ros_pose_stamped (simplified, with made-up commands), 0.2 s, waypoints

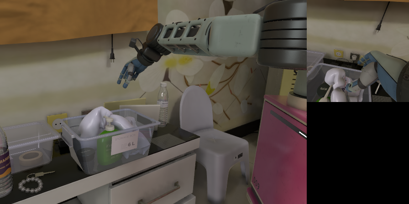R 944 -75 667, 42 24 -87, 49 -87 0, 44, tips 13 1 105, 13 77 105, 5 37 62, -8 34 55, -18 33 50. Camera 756 724 809, 9 -96 -25, -99 -10 4
pose: {position: {x: 0.9445, y: -0.0753, z: 0.6670}, orientation: {x: -0.936, y: -0.248, z: -0.242, w: 0.063}}
gripper: {position: 0.0436}
thumb: {thumb_x: 0.0127, thumb_y: 0.0009, thumb_z: 0.1046}
index: {index_x: 0.0127, index_y: 0.0774, index_z: 0.1053}
middle: {middle_x: 0.0054, middle_y: 0.0367, middle_z: 0.0624}
ring: {ring_x: -0.0085, ring_y: 0.0337, ring_z: 0.0554}
little: {little_x: -0.0181, little_y: 0.0328, little_z: 0.0503}

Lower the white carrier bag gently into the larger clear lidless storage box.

pose: {position: {x: 0.9233, y: -0.0748, z: 0.7110}, orientation: {x: -0.934, y: -0.247, z: -0.251, w: 0.064}}
gripper: {position: 0.0430}
thumb: {thumb_x: 0.0127, thumb_y: 0.0010, thumb_z: 0.1046}
index: {index_x: 0.0126, index_y: 0.0776, index_z: 0.1052}
middle: {middle_x: 0.0054, middle_y: 0.0369, middle_z: 0.0622}
little: {little_x: -0.0179, little_y: 0.0328, little_z: 0.0504}
